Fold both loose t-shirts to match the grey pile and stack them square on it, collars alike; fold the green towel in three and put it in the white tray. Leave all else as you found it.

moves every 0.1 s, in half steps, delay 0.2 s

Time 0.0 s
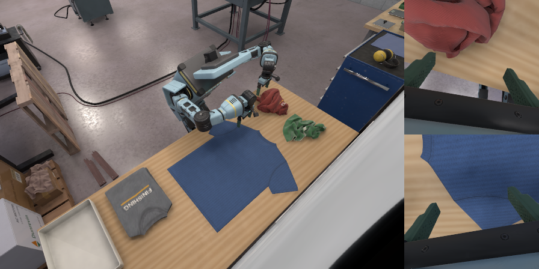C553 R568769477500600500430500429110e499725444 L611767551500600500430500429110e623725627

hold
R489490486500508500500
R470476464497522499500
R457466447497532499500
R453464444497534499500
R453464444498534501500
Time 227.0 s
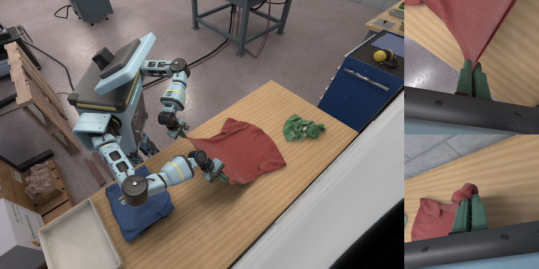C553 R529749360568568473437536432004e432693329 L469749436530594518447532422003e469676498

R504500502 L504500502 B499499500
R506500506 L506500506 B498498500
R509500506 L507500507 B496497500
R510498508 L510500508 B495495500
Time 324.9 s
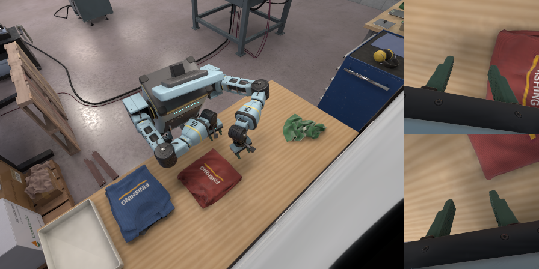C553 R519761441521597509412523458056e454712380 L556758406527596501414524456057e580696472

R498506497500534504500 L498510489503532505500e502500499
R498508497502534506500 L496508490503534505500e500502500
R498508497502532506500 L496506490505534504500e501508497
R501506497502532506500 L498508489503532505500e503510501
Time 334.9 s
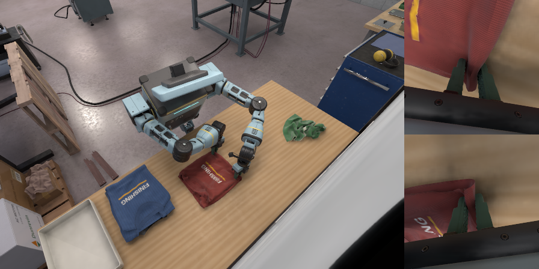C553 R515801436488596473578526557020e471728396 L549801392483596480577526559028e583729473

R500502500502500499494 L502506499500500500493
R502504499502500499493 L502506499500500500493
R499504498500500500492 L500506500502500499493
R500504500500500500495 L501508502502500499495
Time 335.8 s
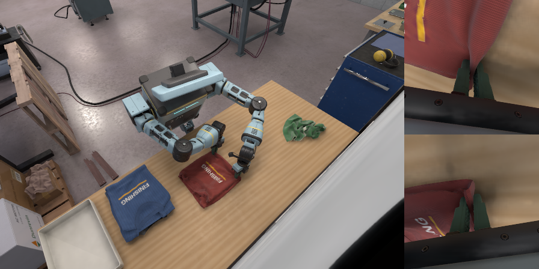C553 R515802435488596473578526557008e471728396 L548800391482596480577526558009e583729474

R501504502
L503508501
hold
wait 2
L503506501
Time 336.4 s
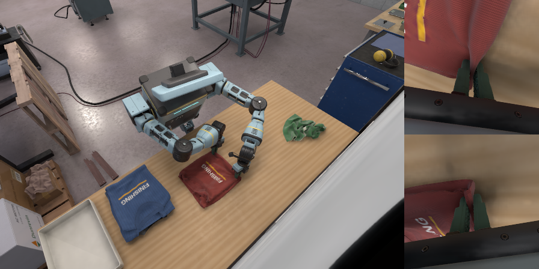C553 R515802436488595473578526557008e472728396 L548800391483596480577526558008e583729474

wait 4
R497488495 L496492498
R492470491503500501500 L491474494502498499500
R488460489 L489464490
R485456488 L488458489
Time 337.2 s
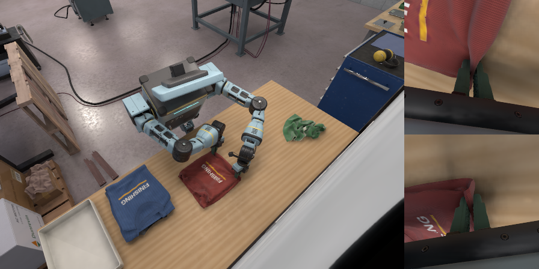C553 R515800435488596473578526557007e471727396 L548799391483596480577526559008e583729473

R483450487502500499500 L485452488
R483444485501500497500 L483446485501500497500
R479442482 L481442481500500496500e489462479
R479440482501500497500 L480442484500498496500
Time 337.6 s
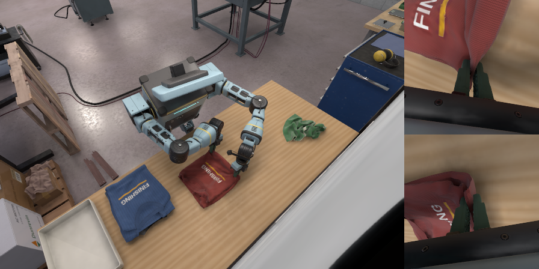C553 R512790432489596475578524558007e468722391 L545789389483597480577525559008e582725471

R480442484501500497500 L481442486
R480442484501500497500 L480442484501500497500
R480442484499500498500 L482442483500500496500
R482442483499500498500e473444484 L480442484500500496500
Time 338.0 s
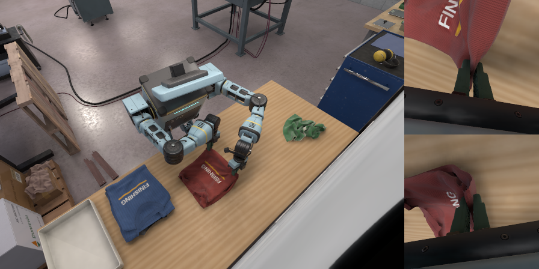C553 R507777429491596475579522558007e462715386 L541777386486597480577523560008e580718468

R480442484501500497500e472430489 L482442483500500496500
R480440484501500497500e469440489 L483442485
R481440486500500496500 L484442486501500497500
R484438486498500497500 L485438488500500496500e483462487
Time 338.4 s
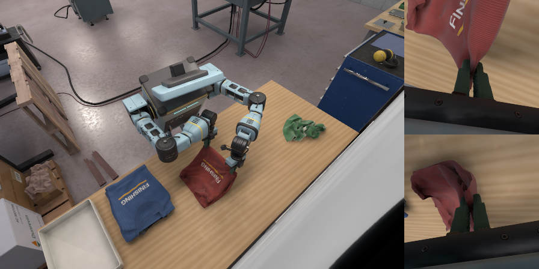C553 R503764425494597475579520558007e456703383 L537764382490597480578520559008e576711464

R487436487498500497500e473454495 L487436487e481456488
R486436490498500497500e468436501 L488436489499500498500e481462488
R485438488497500495500e466440503 L485436488499500498500
R485438488e466456498 L485438488500498496500
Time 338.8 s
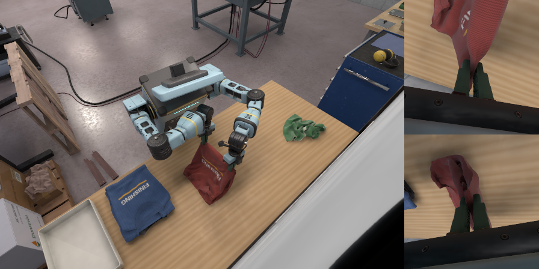C553 R500750422497596474580518558007e450694381 L534751379492598479578519559008e572703461

R485436488498500497500 L487436487500498496500
R488440489498500497500e466458503 L488440489
R491464494e476468503 L492462495499500498500
R496488498499500498500 L497488499
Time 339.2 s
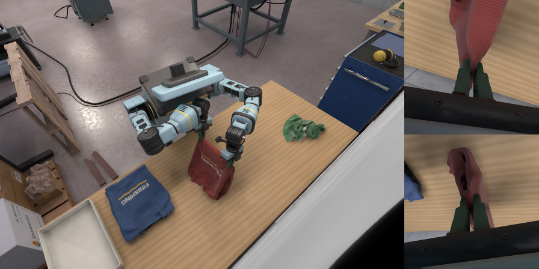C553 R496737420500596472580517558007e443683381 L531737377495598479578517560008e567696458

hold
R502500499
hold
hold
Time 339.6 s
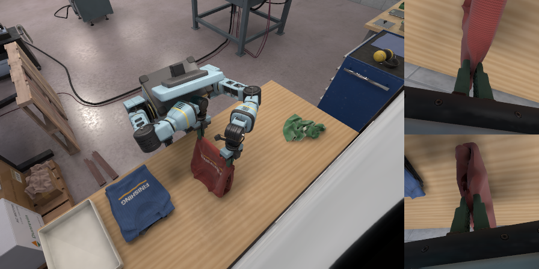C553 R496734419501596471580516558007e440679382 L530734377495598479578517560008e566693457

L500498500
hold
hold
hold
